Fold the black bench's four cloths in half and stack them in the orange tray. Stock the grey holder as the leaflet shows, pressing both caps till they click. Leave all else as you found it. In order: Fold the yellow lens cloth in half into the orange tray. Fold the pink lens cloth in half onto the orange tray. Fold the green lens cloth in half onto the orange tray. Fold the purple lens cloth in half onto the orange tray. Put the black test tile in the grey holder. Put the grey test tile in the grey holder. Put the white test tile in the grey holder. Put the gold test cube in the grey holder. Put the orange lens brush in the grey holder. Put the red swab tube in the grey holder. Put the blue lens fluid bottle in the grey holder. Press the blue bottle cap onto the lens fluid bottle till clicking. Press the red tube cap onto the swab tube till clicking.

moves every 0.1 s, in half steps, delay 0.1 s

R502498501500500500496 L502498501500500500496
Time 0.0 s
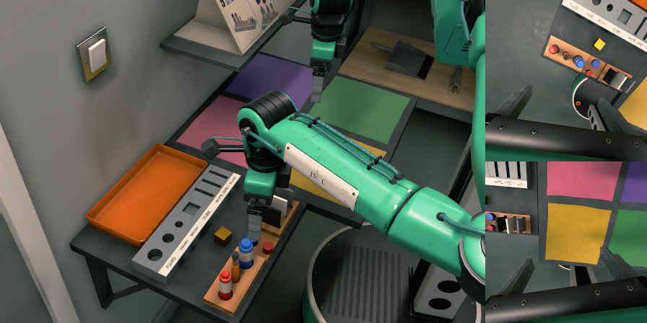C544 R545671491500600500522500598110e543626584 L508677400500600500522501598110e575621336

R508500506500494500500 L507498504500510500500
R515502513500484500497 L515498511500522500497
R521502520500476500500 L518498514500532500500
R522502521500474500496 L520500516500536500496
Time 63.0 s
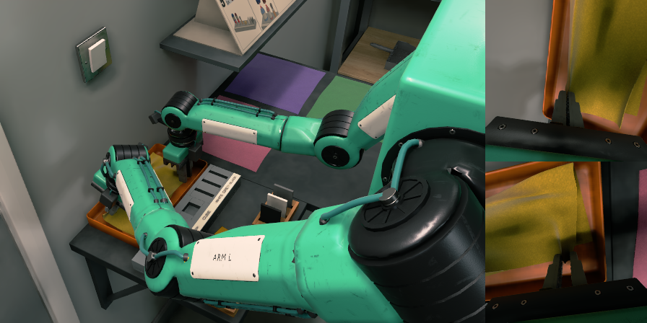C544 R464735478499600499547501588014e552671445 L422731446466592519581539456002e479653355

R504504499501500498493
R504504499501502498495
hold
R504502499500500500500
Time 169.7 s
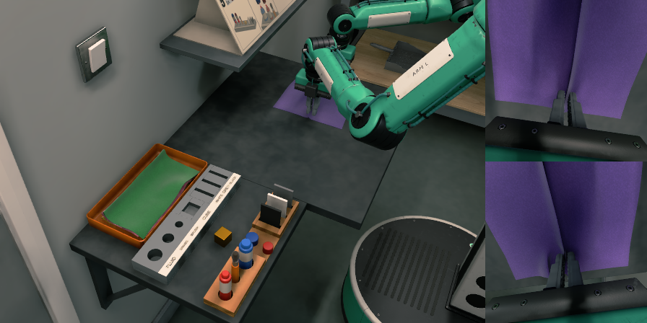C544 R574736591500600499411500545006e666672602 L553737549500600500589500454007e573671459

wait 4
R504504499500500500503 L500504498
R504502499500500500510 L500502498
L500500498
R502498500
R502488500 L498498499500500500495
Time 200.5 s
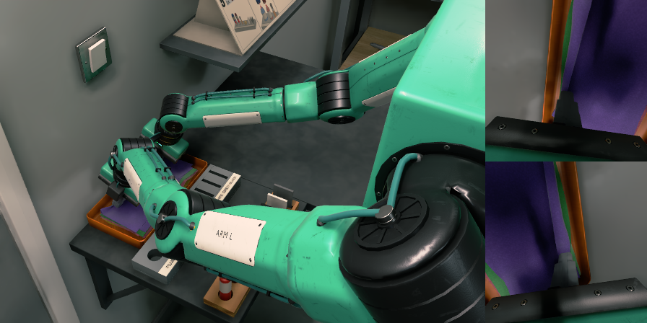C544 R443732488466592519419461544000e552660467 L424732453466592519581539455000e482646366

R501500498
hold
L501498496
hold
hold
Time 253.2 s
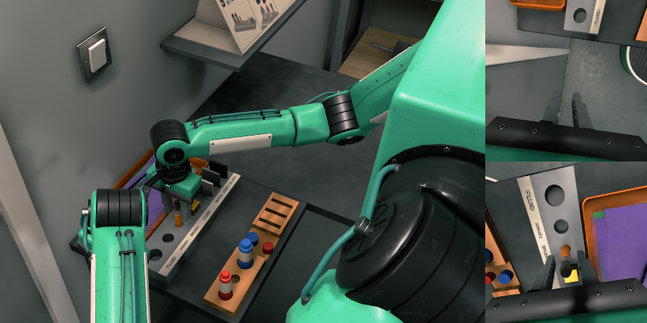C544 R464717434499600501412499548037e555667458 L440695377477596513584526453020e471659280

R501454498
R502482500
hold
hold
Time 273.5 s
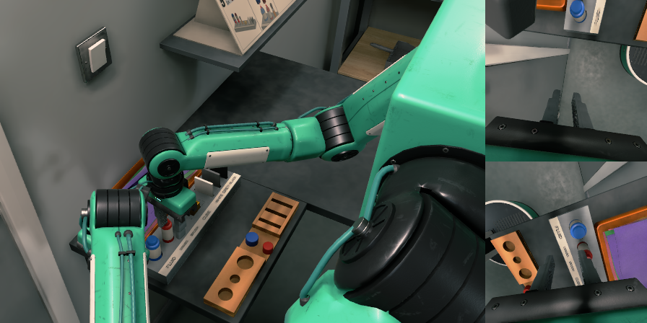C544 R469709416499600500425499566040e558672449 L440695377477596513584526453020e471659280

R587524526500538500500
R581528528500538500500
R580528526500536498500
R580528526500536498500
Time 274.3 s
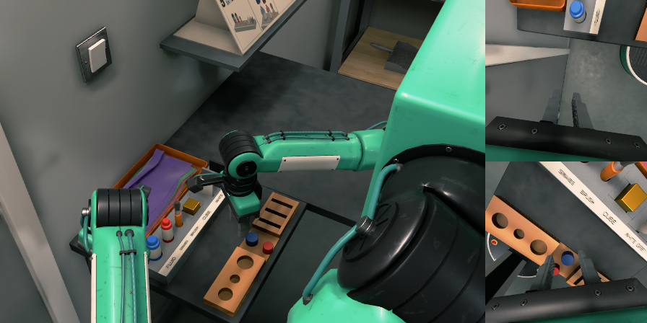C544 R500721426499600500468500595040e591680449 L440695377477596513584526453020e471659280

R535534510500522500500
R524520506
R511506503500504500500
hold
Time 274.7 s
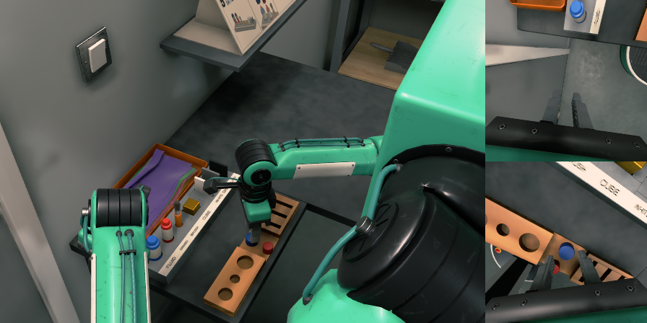C544 R506727428499600500480500598040e597680448 L440695377477596513584526453020e471659280

hold
hold
hold
R502520500
R500538500
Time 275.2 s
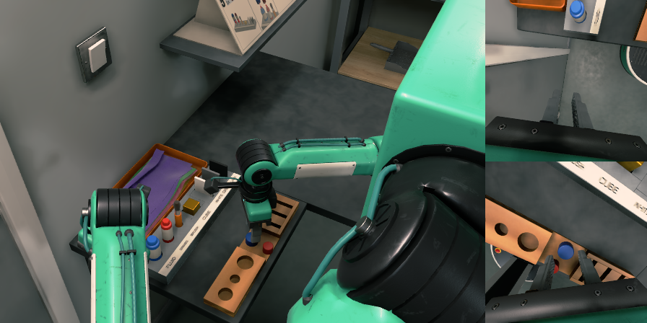C544 R506727428500600500480500598040e597680448 L440695377477596513584526453020e471659280

R502540500
R502526500
R502512500
hold
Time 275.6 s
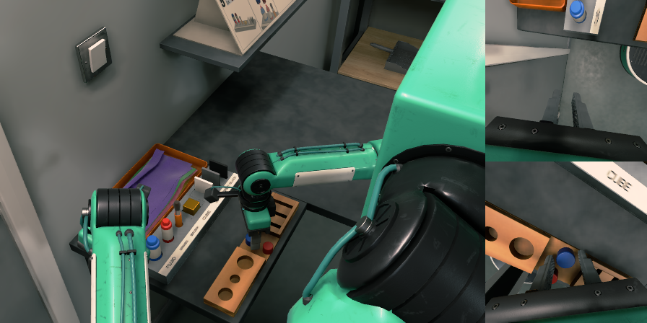C544 R506734428500600500480500598040e598681447 L440695377477596513584526453020e471659280

hold
R502500500500500500479
hold
hold
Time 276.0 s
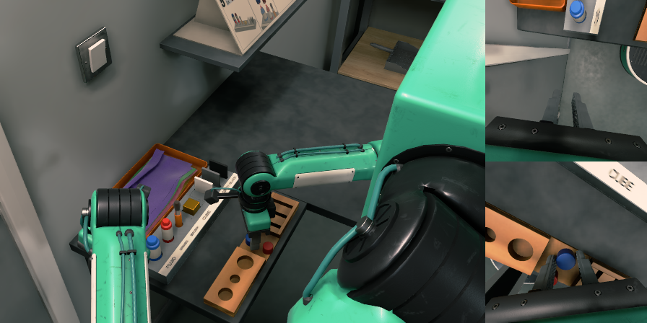C544 R506735428500600500480500598029e598681447 L440695377477596513584526453020e471659280

hold
R502498500500500500490
R502498500500500500490
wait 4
R500466500
R495434497500498502500
R478424487500488500500
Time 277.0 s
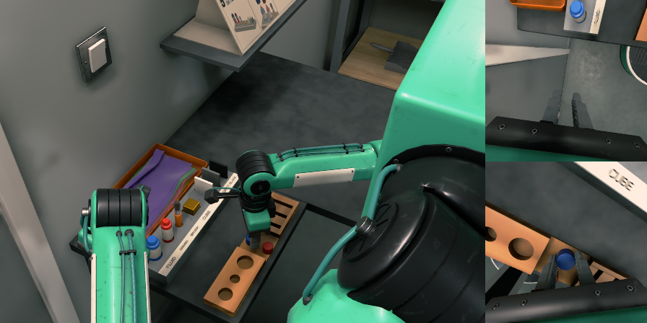C544 R506730428500600500480500598029e597680447 L440695377477596513584526453020e471659280

R461436475500476500500
R447438470500470500500
R445442468500468500500
R435456471500466500500
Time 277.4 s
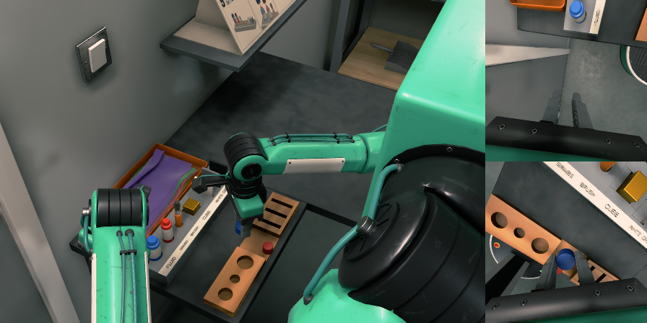C544 R499718424499600500466500594029e588680449 L440695377477596513584526453020e471659280

R425472469500462500500
R418480468500460500500
R418480468500460500500
R418480468498462500500
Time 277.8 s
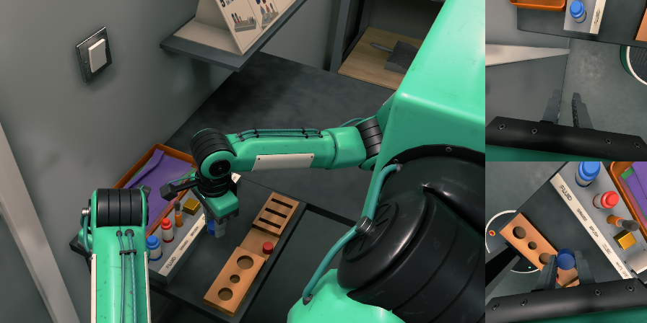C544 R483711417500600500442500582029e569676449 L440695377477596513584526453020e471659280

R419482472498462500500
R424490484500466502500
R428498499500470502500
R430502507500472502500
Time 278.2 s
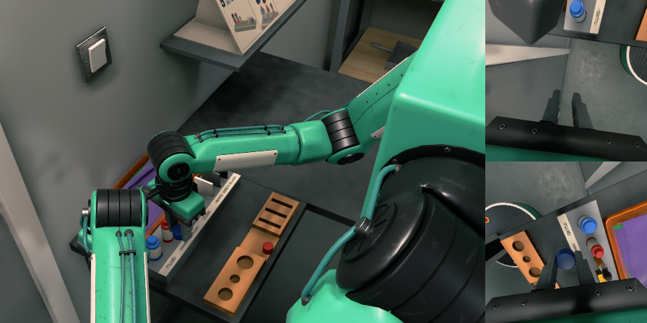C544 R464708412500600500421500561029e548668447 L440695377477596513584526453020e471659280

R434502508499474502500
R460500506499482502500
hold
hold
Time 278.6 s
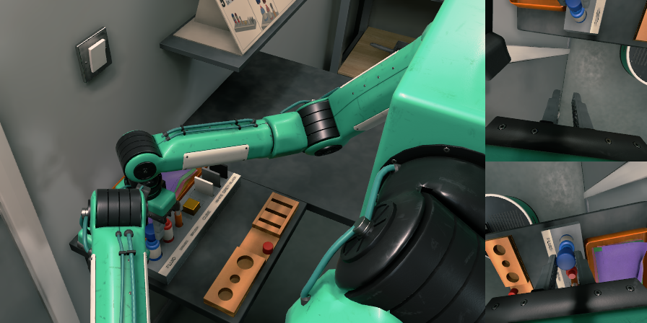C544 R453709413500600500412500548029e540664446 L440695377477596513584526453020e471659280

R504498501
hold
R502504500
R502508500
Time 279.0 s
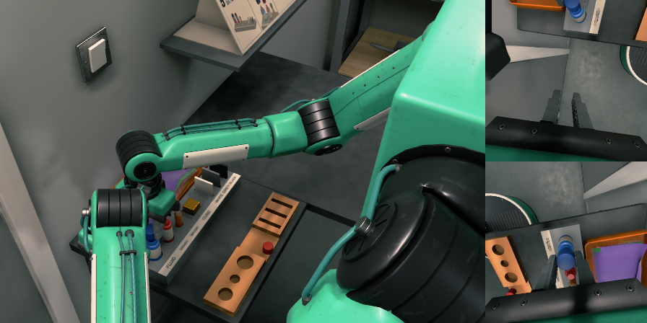C544 R453709413499600500412499547029e540664446 L440695377477596513584526453020e472659280

R504510499
R504510501
R504510501
R502510501
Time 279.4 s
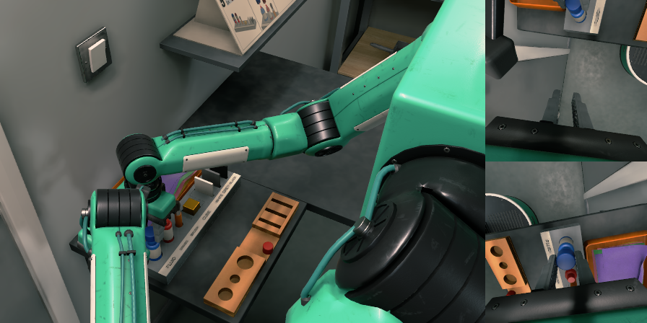C544 R453711413499600500412499547029e541664446 L440695377477596513584526453020e471659280

R502510501
R502510500
R502510500
R502510501
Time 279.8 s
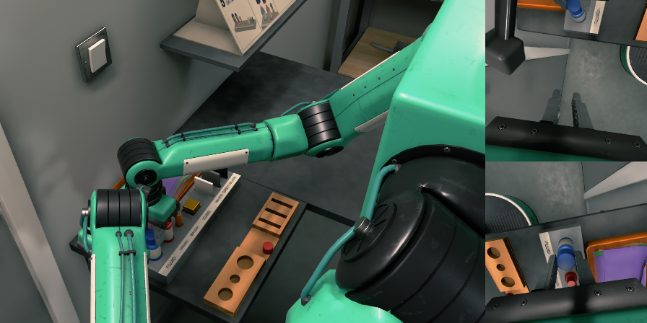C544 R453714413499600500412499547029e541664445 L440695377477596513584526453020e471659280

R504510501
R504510501
R502498501
hold
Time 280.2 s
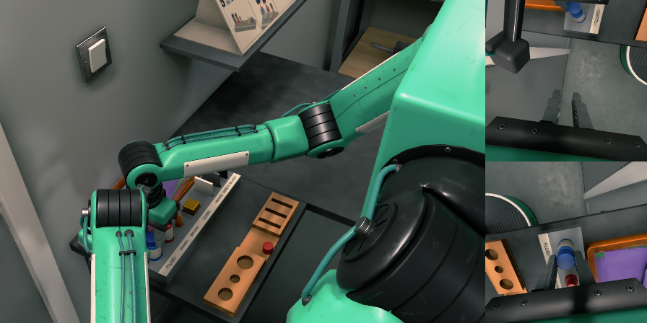C544 R453715413499600500412499547029e541665445 L440695377477596513584526453020e471659280

hold
hold
hold
hold
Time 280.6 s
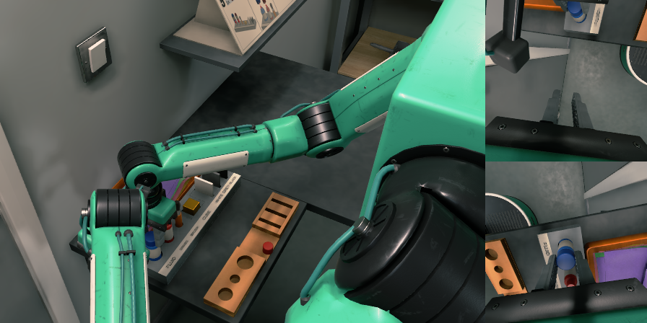C544 R453715413499600500412499547029e541665445 L440695377477596513584526453020e471659280

hold
R502500501
R504506501
R504510499
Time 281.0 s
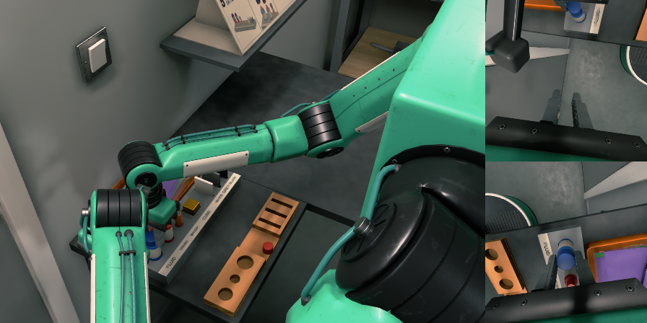C544 R453715413499600500412499547029e541665445 L440695377477596513584526453020e471659280

R504514499
hold
R504514501500500498500
hold
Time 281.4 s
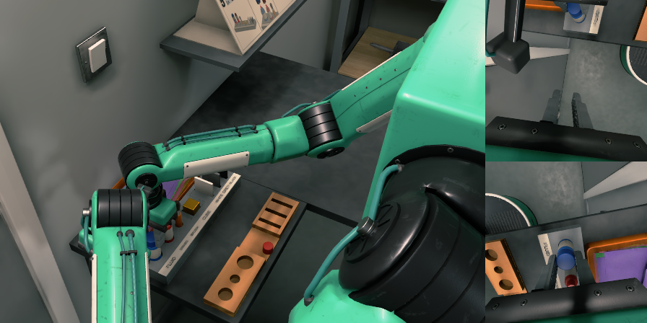C544 R453716413499600500412499547029e541664445 L440695377477596513584526453020e472659280

R504512501
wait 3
R504510501
hold
hold
R504496501
hold
R504496501
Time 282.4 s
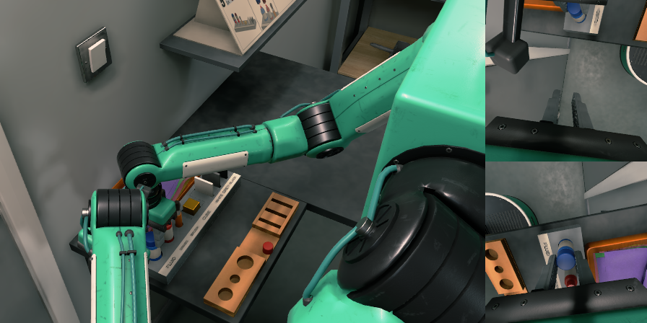C544 R453715413500600500412500547029e541665445 L440695377477596513584526453020e471659280

hold
hold
hold
hold
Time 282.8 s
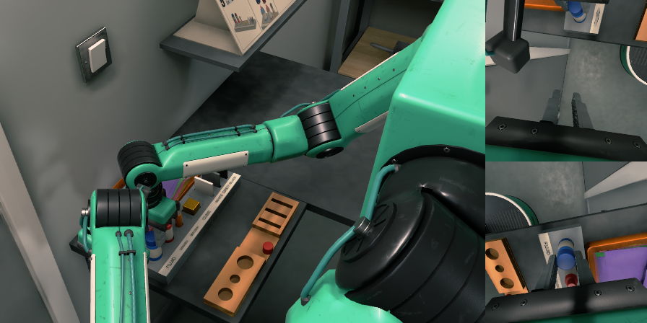C544 R453715413500600500412500547029e541665445 L440695377477596513584526453020e471659280

R500494500
R500490500
hold
R502496500
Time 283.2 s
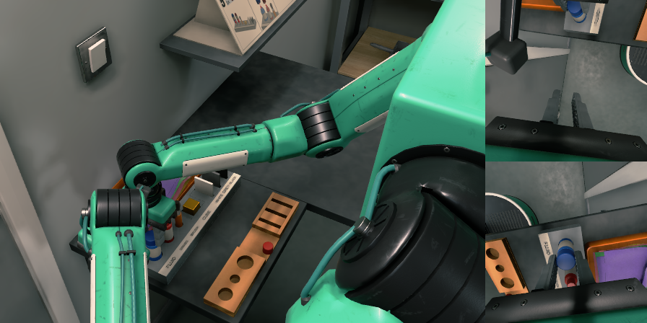C544 R453714413500600500412500547029e541664445 L440695377477596513584526453020e471659280

hold
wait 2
R502502501
R502506501
R504506501
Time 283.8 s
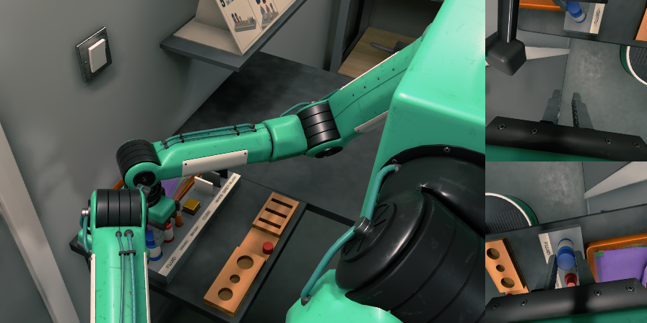C544 R453715413500600500412500548029e541664445 L440695377477596513584526453020e471659280

R504502499500498500500
hold
hold
hold
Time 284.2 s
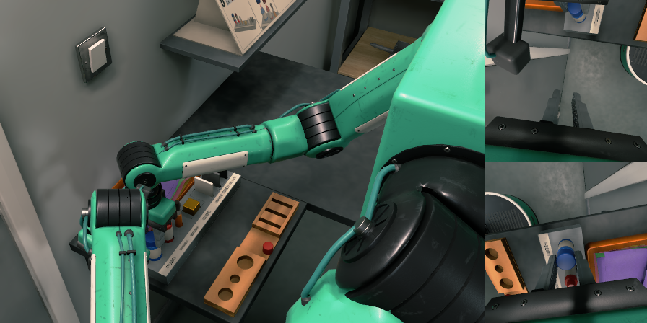C544 R453715413500600500412500547029e541664445 L440695377477596513584526453020e472659280

hold
R502498501500500500513
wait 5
R502496500
R502472500
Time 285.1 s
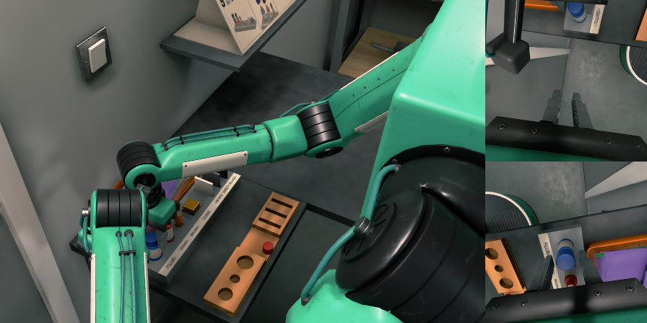C544 R453715413500600500412500547042e541664445 L440695377477596513584526453020e471659280

R502442500
R502446501
R502474501
hold
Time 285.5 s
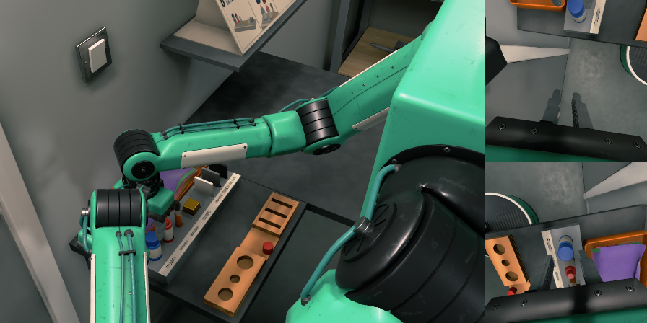C544 R453707413500600500412500547042e539663446 L440695377477596513584526453020e471659280

hold
R546502501500502500500
R587502503500504500497
R611504506500506500500
